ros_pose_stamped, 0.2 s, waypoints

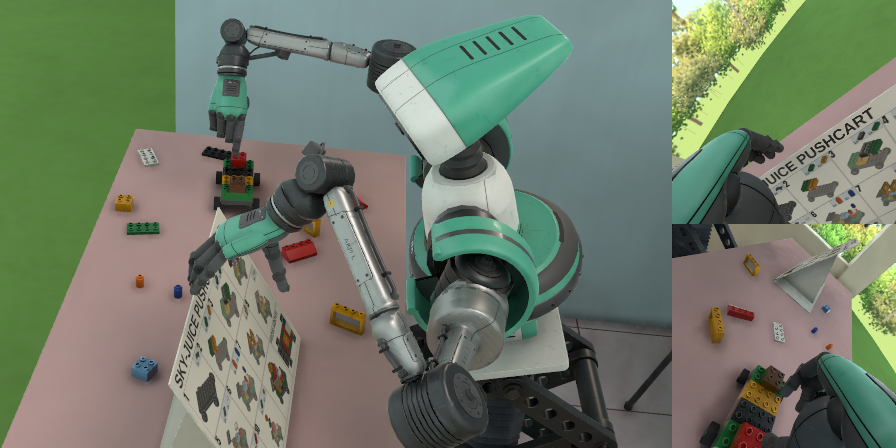R 499 -448 118, -2 0 -100, -4 100 0, 28, tips 15 17 124, 15 76 125, 7 44 73, -10 41 62, -22 40 57. L 416 268 322, 0 0 -100, -100 0 0, 96, tips 15 12 123, 21 -106 124, 4 -106 125, -12 -107 122, -28 -104 102. Base. Camera 311 1462 1251, -1 -82 -57, -100 -4 8
right_pose: {position: {x: 0.4994, y: -0.4483, z: 0.1181}, orientation: {x: 0.022, y: -1.000, z: 0.002, w: 0.008}}
right_gripper: {position: 0.0276}
right_thumb: {thumb_x: 0.0152, thumb_y: 0.0172, thumb_z: 0.1243}
right_index: {index_x: 0.0150, index_y: 0.0761, index_z: 0.1253}
right_middle: {middle_x: 0.0066, middle_y: 0.0435, middle_z: 0.0734}
right_ring: {ring_x: -0.0096, ring_y: 0.0412, ring_z: 0.0624}
right_little: {little_x: -0.0220, little_y: 0.0397, little_z: 0.0569}
left_pose: {position: {x: 0.4158, y: 0.2684, z: 0.3218}, orientation: {x: 0.707, y: -0.707, z: -0.001, w: 0.000}}
left_gripper: {position: 0.0960}
left_thumb: {thumb_x: 0.0151, thumb_y: 0.0120, thumb_z: 0.1231}
left_index: {index_x: 0.0211, index_y: -0.1057, index_z: 0.1242}
left_middle: {middle_x: 0.0040, middle_y: -0.1062, middle_z: 0.1253}
left_ring: {ring_x: -0.0125, ring_y: -0.1069, ring_z: 0.1215}
left_little: {little_x: -0.0281, little_y: -0.1044, little_z: 0.1022}
base: {forward: 0.0000, left: 0.0000, turn_left: 0.000}

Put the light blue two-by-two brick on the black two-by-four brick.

right_pose: {position: {x: 0.5133, y: -0.3518, z: 0.1584}, orientation: {x: -0.014, y: -1.000, z: 0.001, w: 0.028}}
right_gripper: {position: 0.0278}
right_thumb: {thumb_x: 0.0153, thumb_y: 0.0171, thumb_z: 0.1243}
right_index: {index_x: 0.0159, index_y: 0.0767, index_z: 0.1252}
right_middle: {middle_x: 0.0066, middle_y: 0.0436, middle_z: 0.0735}
right_ring: {ring_x: -0.0096, ring_y: 0.0411, ring_z: 0.0642}
right_little: {little_x: -0.0216, little_y: 0.0396, little_z: 0.0594}
left_pose: {position: {x: 0.4156, y: 0.2691, z: 0.3219}, orientation: {x: 0.707, y: -0.707, z: 0.000, w: 0.000}}
